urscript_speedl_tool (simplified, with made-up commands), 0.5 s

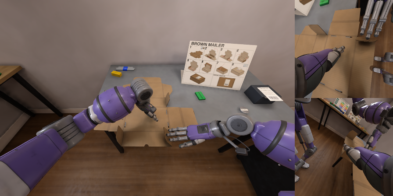R 201 516 173, -4 100 1, -99 -4 14, 29, tips 55 104 74, 26 141 100, 4 154 101, -18 145 97. L -31 496 258, -41 82 -39, -59 -57 -58, 30, tips 55 -104 75, 27 -143 97, 4 -154 101, -18 -145 97. Base. Head 0 49. Camera 1370, 0 75 66, 100 0 0

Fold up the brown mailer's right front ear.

right: speedl(in_tool([0.010, 0.015, 0.014, 0.07, 0.00, 0.09]), a=5)
right: rq_move(180)
right: set_thumb([0.000, 0.000, 0.000])
right: set_index([0.000, 0.000, 0.000])
right: set_middle([0.000, 0.000, -0.002])
right: set_ring([0.000, 0.000, 0.000])
left: speedl(in_tool([0.000, 0.000, 0.000, 0.00, 0.00, 0.00]), a=5)
left: rq_move(177)
left: set_thumb([0.000, 0.000, 0.000])
left: set_index([0.000, 0.000, 0.000])
left: set_middle([0.000, 0.000, 0.000])
left: set_ring([0.000, 0.000, 0.000])
set_base([0.000, 0.000, 0.000])
set_head([0.00, 0.00])
